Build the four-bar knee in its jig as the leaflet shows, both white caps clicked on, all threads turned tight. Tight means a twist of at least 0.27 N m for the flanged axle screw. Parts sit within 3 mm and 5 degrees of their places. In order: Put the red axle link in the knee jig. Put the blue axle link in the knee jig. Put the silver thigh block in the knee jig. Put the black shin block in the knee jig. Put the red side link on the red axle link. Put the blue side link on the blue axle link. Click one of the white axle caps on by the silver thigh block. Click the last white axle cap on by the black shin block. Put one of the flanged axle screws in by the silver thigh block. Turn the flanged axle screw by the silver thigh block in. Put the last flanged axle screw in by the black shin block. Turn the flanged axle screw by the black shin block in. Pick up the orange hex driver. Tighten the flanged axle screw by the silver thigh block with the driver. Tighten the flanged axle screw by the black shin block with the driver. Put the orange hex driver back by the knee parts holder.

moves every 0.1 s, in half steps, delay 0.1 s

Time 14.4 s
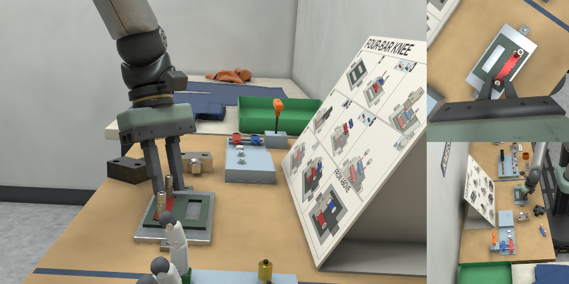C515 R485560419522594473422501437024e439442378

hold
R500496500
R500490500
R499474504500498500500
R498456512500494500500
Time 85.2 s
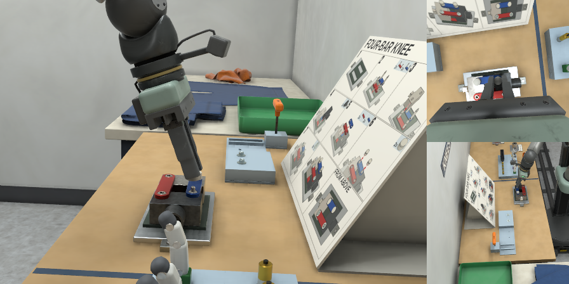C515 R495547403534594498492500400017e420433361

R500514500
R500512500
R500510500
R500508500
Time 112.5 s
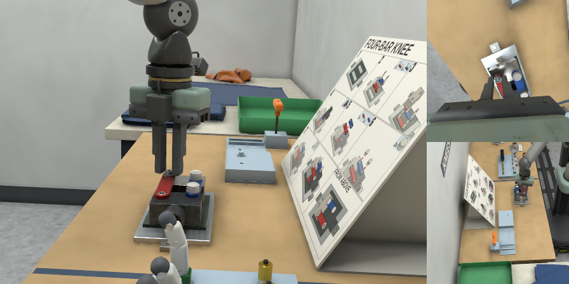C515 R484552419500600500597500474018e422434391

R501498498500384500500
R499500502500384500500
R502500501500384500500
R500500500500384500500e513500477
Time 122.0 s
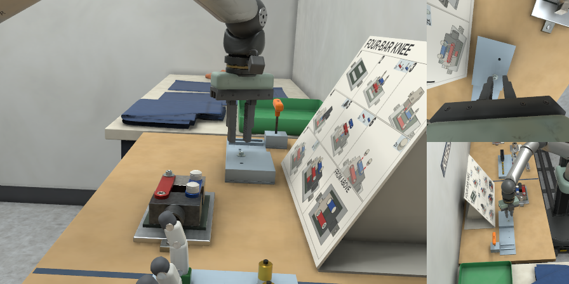C515 R514551469500600500404500471021e463469399

R502502505500488500500
R502500505500492500500
R501500503500494500500
R501500503500494500500
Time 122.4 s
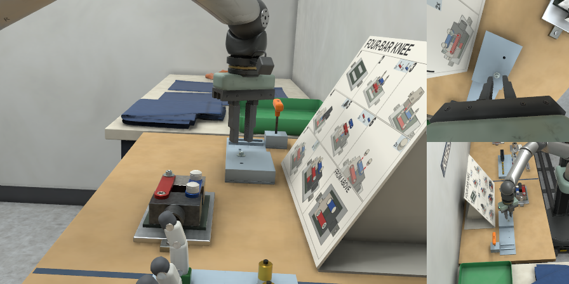C515 R515551471500600500409500458021e464471400

R501500503500494500500
hold
hold
hold
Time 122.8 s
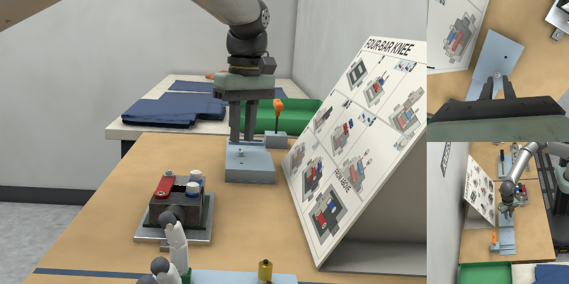C515 R515551471500600499411500455021e464472400

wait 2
R500516500
R500530500
R500530500
R500520500
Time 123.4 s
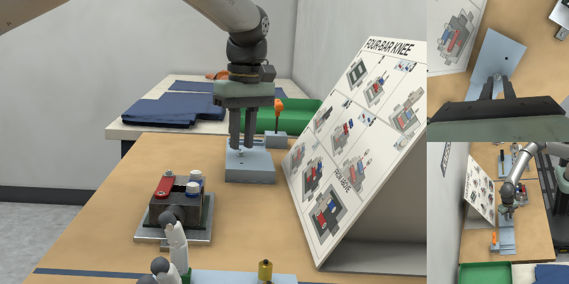C515 R515556471500600499411499455021e464473400

R500510500
hold
hold
R500500500500500500479
hold
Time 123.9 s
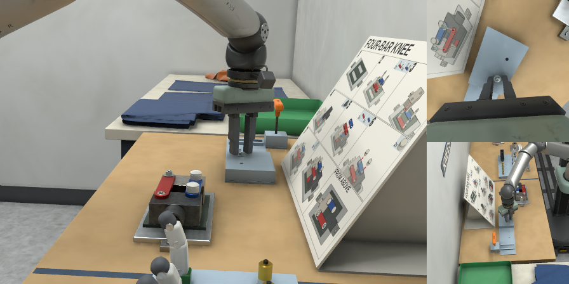C515 R515558471500600499411500455021e465474401

hold
hold
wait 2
R502484501
R501468498500498500500
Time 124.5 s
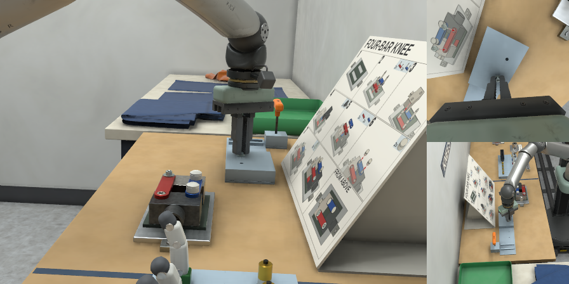C515 R515558471500600499411500455008e465474401

R493456489500492500500
R487456476500482500500
R481466454500468500500e490464447
R472482436500456500500e490464430
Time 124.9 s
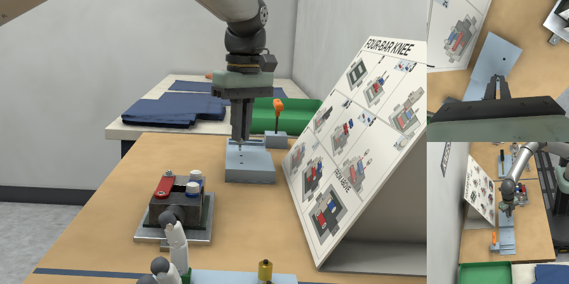C515 R514549469500600500414500448008e463469398

R470488431502450501500
R468490431499448502500
R470492431499450502500
R470492431500450500500
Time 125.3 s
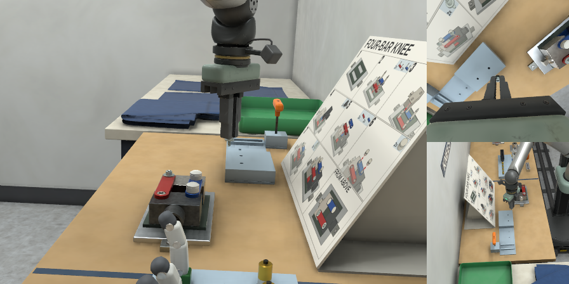C515 R507546454500600500439500421008e459461382

R468490431500450500500
R468490431499450502500e476478433
R471490429499450502500e476482433
R471492429500450500500e472482436
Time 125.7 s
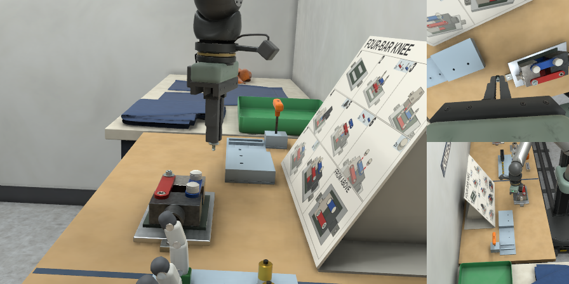C515 R500544439500600500473500404008e454454367

R469490433500450500500e468484437
R468490431497450501500e465486438
R469492429497450501500e463490437
R470492431500450500500e462492435
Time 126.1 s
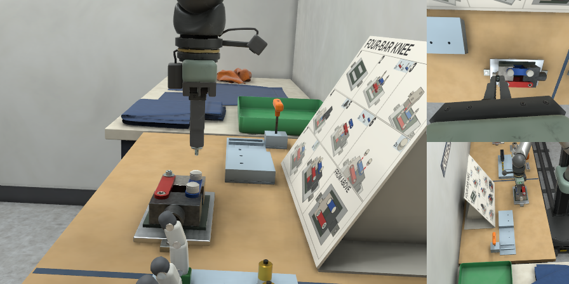C515 R494542425500600500507500400008e446450353

R470490431500450500500e462496435
R471492434499452502500
R474500443499458502500
R480508456500468500500
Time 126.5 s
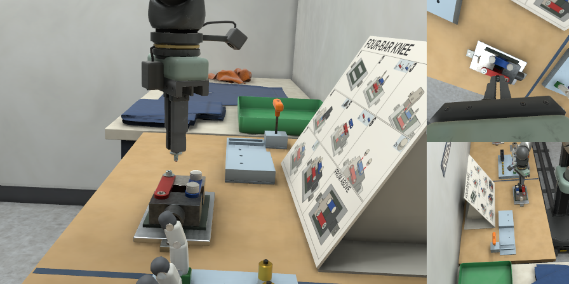C515 R487540408501600500548499412008e438449339

R489516472500480500500e487504478
R495520485500490500500e494498498
R498518495e499498504
R499512497500498500500
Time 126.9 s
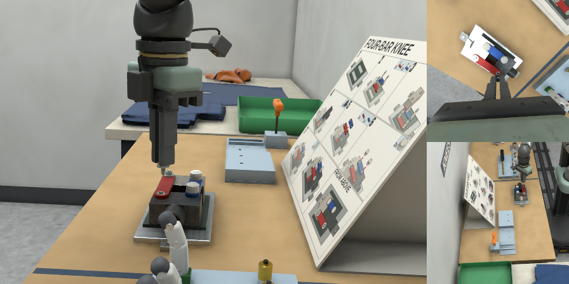C515 R484543401501600500563500422008e434450333

R500508500
hold
hold
hold
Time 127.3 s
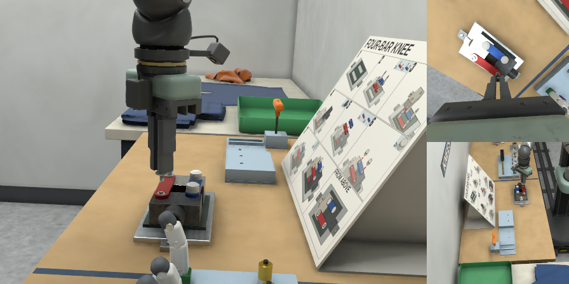C515 R484545401500600500564500423008e435450333

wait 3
R500512500
R498522499
R497520501
R500516500500502500500
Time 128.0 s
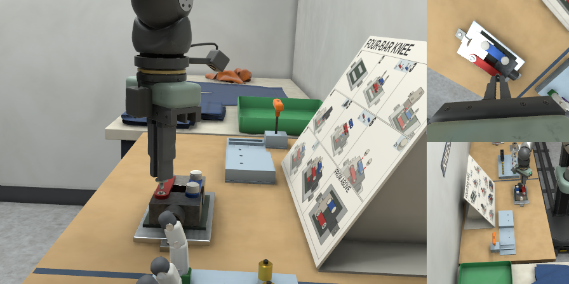C515 R483548401500600500564500423008e436451333

R500514500
R500512500
R500508500
R500504500
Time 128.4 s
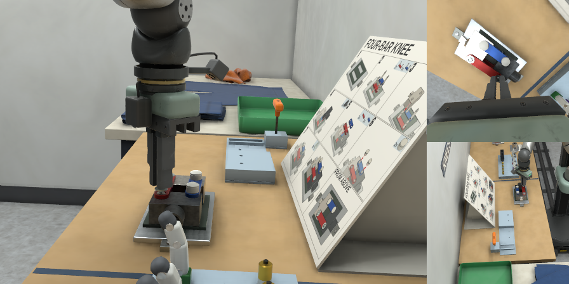C515 R483550401500600500563500422008e437452334

hold
hold
R500504500500548500500
R500504500500598500500
R500504500500616500500
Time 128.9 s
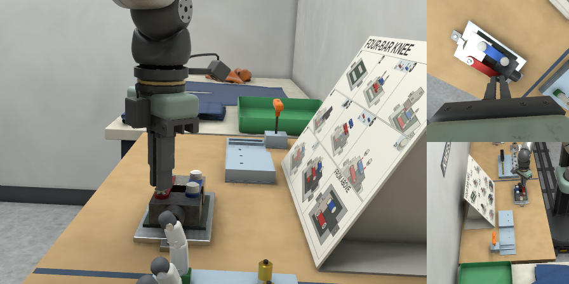C515 R483550401500600500551500414008e436450336

R500504500500618500500
R500504500500618500500
R500504500500618500500e479472550
R500504500500618500500
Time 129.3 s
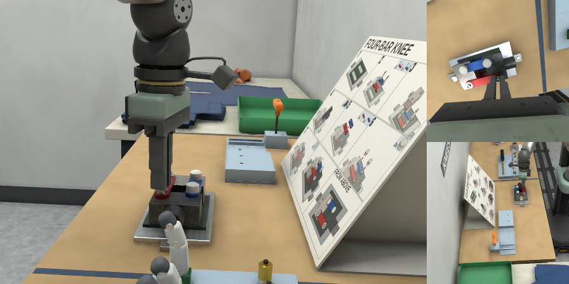C515 R483551401500600500465500406008e430441348

R500504500500616500500
R500504500500616500500
R500504500500618500500e488486538
R500504500500618500500
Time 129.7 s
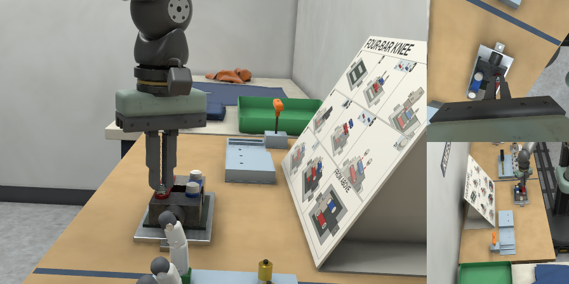C515 R483551401500600500405500468008e426436359

R500504500500618500500
R500504500500618500500
R500504500500618500500e491494524
R500502500500618500500
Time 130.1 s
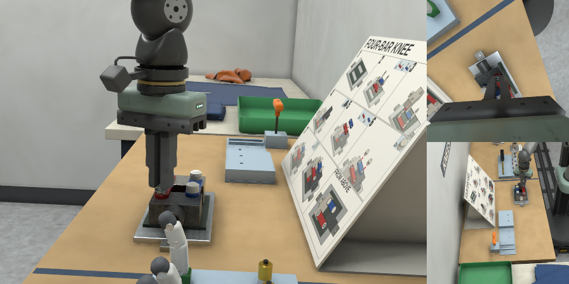C515 R483551401500600500416500554008e423434366

R500502500500618500500
R500502500501618498500
R500504500501616498500e496496516
R500502500500616500500
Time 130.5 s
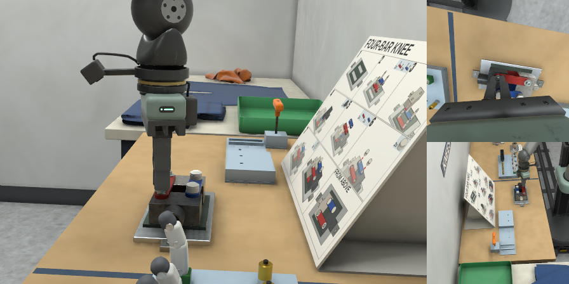C515 R483551401501600500490500599008e421433372

R500502500502616501500
R500502500500618500500
R500502500500618500500
R500502500501616498500e497500509
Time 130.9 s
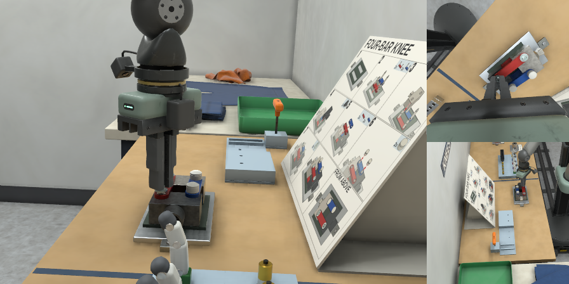C515 R483551401500600500571500570008e420432376

R500502500501616498500
R500502500500616500500
R500502500500616500500
R500502500501616498500
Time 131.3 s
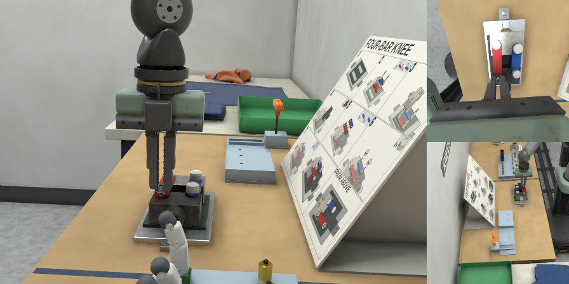C515 R483551401500600499599500489008e419432379

R500502500501608498500
R500502500500570500500
R500502500500528500510
R500502500500508500500
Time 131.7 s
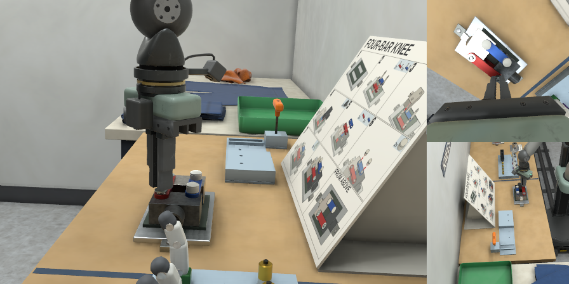C515 R483551401500600500566500424008e418432382

hold
hold
R502500501500490500500e503500492
R502500501500450500500e503500486
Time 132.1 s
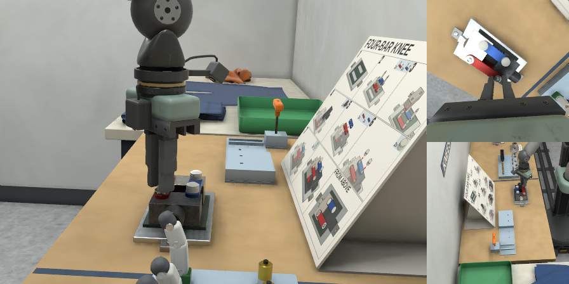C515 R483551401500600500563500422018e418432382

R501500498500406500500
R500500500500388500500
R499500502500384500500
R500500500500384500500
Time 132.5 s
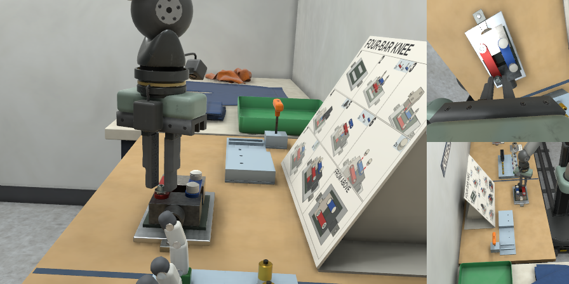C515 R483551401500600500596500471018e419432379

R500500500500384500500e507500481
R500500500500384500500
R501500498500384500500
R500500500498384499500
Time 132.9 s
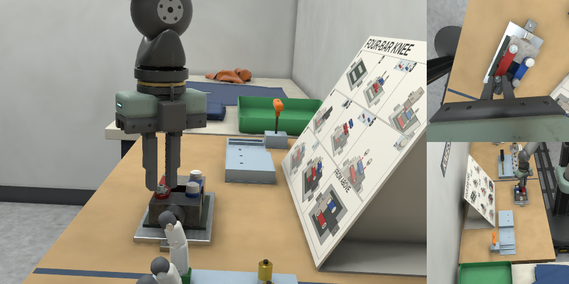C515 R483551401501600500583499556018e420432376

R500500500498384499500e506504479
R500500500499384502500
R501500498499384502500
R499500502500384500500
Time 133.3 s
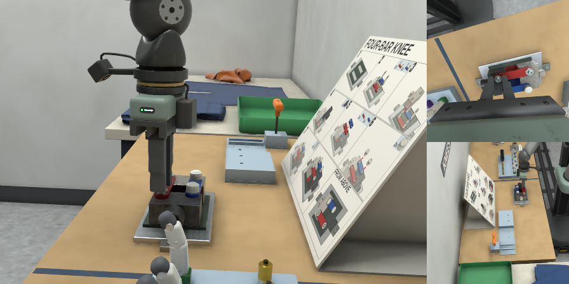C515 R483551401501600500519500598018e421433372

R497500501500384500500e507504475
R500500500500384500500
R501500498498384499500
R500500500498384499500e510508472
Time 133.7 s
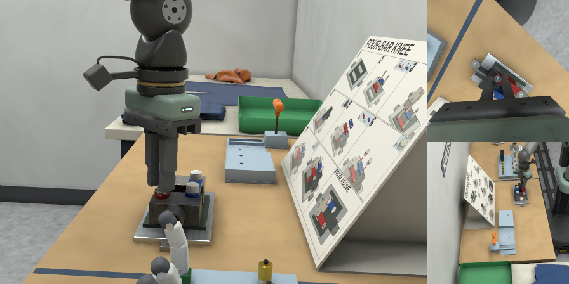C515 R483551401500600500427500568018e423434367

R500500500499384502500
R501500498499386502500
R499500502500384500500e514514462
R500500500500384500500
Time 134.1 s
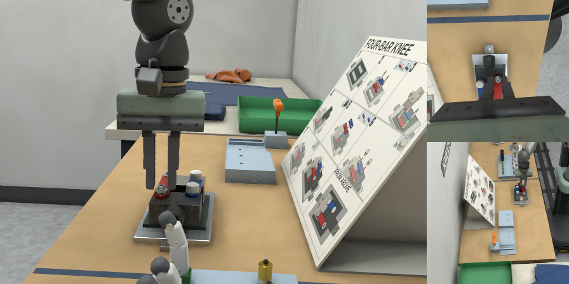C515 R483551401500600500401500486018e426436360

R501500498500386500500
R499500502500386500500e521522450
R500502500500384500500
R500502500500384500500
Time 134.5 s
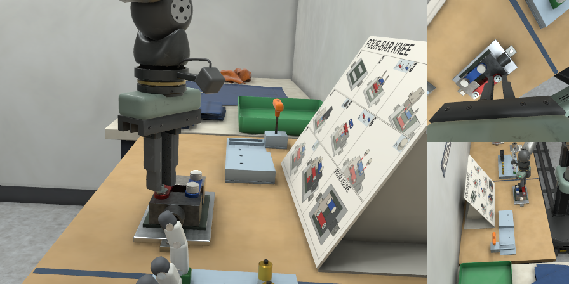C515 R483551401500600500439500420018e429440350

R500500500500384500500
R500500500500384500500e527542444
R500500500500392500500
R500500500500432500500
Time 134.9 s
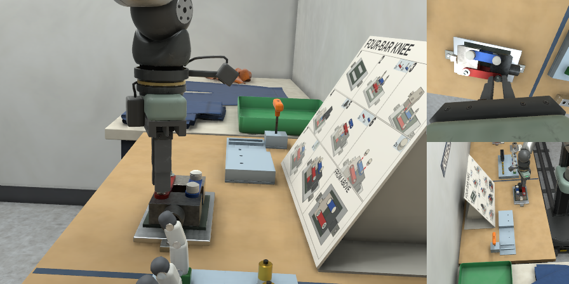C515 R483551401500600500535500406018e435448338

R500500500500472500482
hold
hold
hold
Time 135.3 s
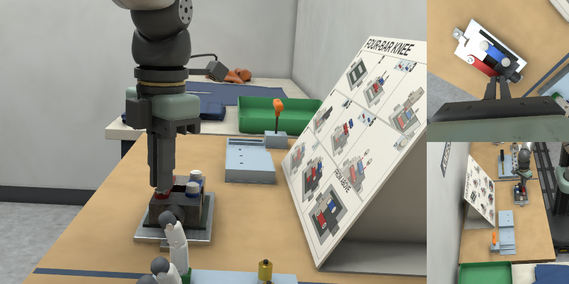C515 R483551401500600500563500423008e437451334

hold
hold
R500500500500550500500
R500500500500598500500
R500500500500614500500
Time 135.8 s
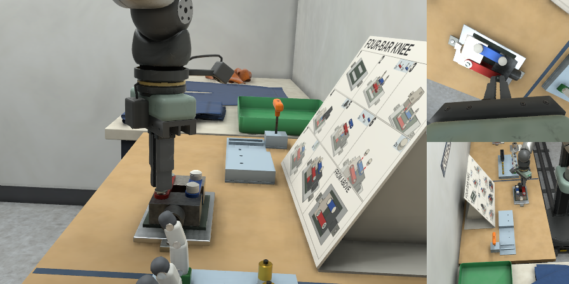C515 R483551401500600500540500409008e436449336

R500500500500616500500e476464553
R500500500500616500500
R500500500500616500500
R500500500500616500500
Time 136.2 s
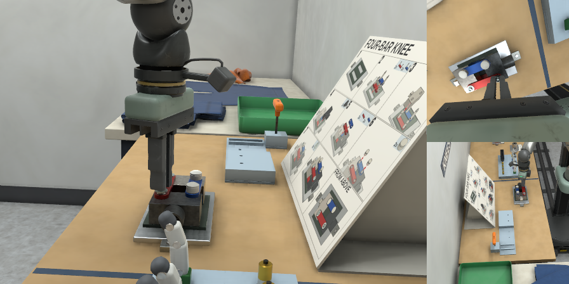C515 R483551401500600500465500407008e430441348

R500500500500616500500e481480544
R500500500500616500500
R500500500500616500500
R500500500500614500500
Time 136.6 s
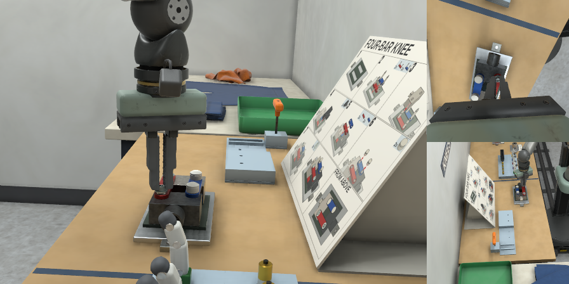C515 R483551401500600500402500480008e426436359

R500500500500616500500e490492528
R500500500500616500500
R500500500500616500500
R500500500500616500500
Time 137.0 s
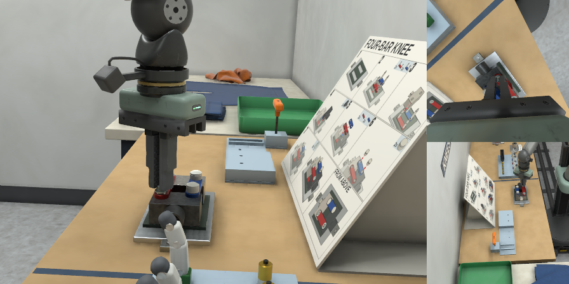C515 R483551401500600500416500555008e423434366

R500500500500614500500e493496519
R500500500501616498500
R500500500501616498500
R500500500500614500500
